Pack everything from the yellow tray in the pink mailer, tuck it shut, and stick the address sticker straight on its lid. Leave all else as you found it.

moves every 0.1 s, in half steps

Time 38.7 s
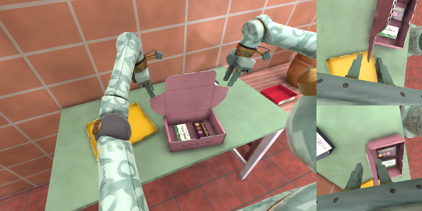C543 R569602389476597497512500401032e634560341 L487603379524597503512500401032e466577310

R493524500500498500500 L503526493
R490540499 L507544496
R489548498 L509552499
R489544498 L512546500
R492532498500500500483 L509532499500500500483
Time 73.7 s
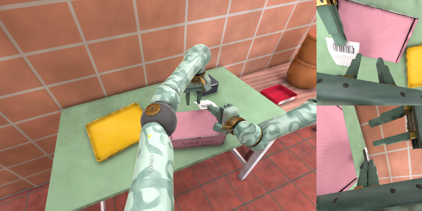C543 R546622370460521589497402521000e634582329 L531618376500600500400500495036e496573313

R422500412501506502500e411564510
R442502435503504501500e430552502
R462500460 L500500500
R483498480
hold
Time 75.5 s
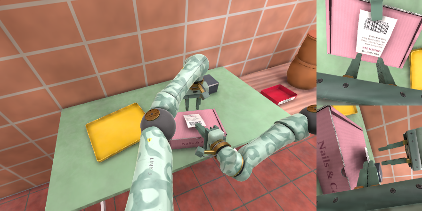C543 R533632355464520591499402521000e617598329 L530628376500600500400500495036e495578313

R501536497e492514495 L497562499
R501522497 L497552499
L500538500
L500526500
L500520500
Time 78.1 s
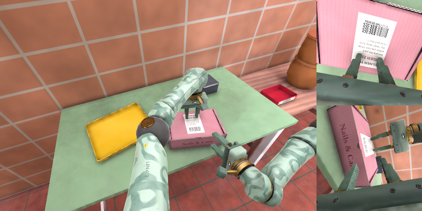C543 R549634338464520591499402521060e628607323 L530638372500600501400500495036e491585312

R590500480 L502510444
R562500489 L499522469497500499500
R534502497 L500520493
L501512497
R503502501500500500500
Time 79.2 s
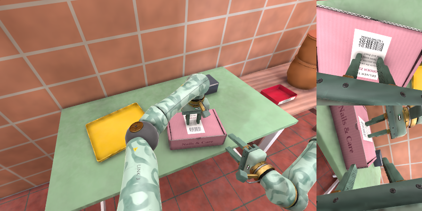C543 R561635336465520591499402521060e641604320 L530639366499600500400499495036e483588311

R499498498 L503492441
L503510448
L502522473
L502520492
L501512497
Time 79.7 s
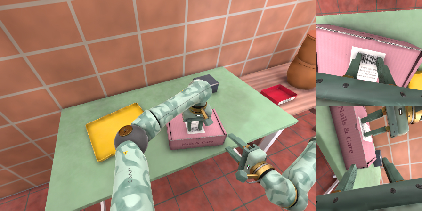C543 R560634336465520591499402521060e641604320 L531640358500600501400500495036e476589310

hold
hold
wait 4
L501500497
L501484497
R500500500 L499452498
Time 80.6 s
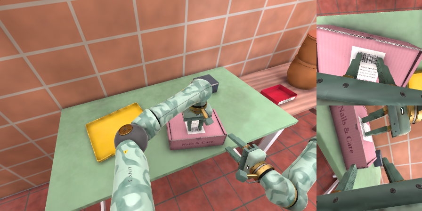C543 R560635336465520591499402521060e641604320 L531638357500600500400500495036e476589310

L498420497499500498510
L488404481
R500500500 L477402465498500501510
L471412455
L472426456500500500504
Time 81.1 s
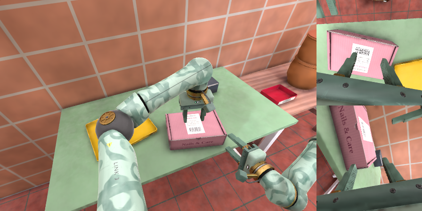C543 R560635336465520591499402521060e641604320 L526615351500600500400500495060e468574309

L478446466
L486466478
L492484488
hold
hold
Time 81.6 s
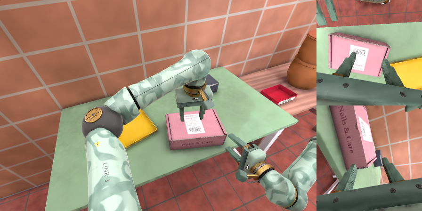C543 R560635336465520591499402521060e641604320 L523609347500600500400500495060e463568307

hold
hold
hold
hold
hold
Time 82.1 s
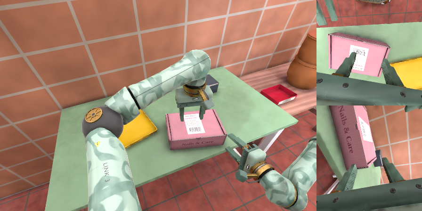C543 R560635336465520591499402521060e641604320 L523609347500600500400500495060e463568307

hold
hold
hold
hold
hold
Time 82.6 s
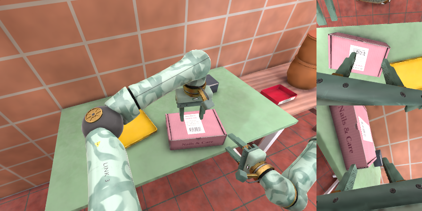C543 R560635336465520591499402521060e641604320 L523609347500600500400500495060e463568307

done
